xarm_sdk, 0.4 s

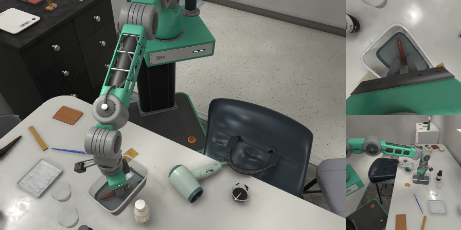R 631 -309 19, 0 0 -100, -98 -18 0, 22. Camera 1061 -261 838, -63 19 -75, 28 96 1
arm.set_servo_cartesian([631.1, -308.5, 19.5, 179.9, 0.3, -79.4])
arm.set_gripper_position(169)

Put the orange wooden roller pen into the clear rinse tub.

arm.set_servo_cartesian([631.3, -308.6, 78.7, 179.9, 0.3, -79.4])
arm.set_gripper_position(193)
